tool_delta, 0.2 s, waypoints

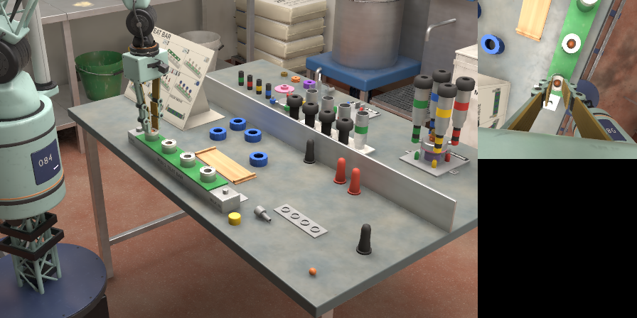R -287 833 1801, 1 100 0, -68 0 -74, 27. Base. Camera 939, 0 47 88, 100 0 0

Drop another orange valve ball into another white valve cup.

R500500500500500500504 B500500500
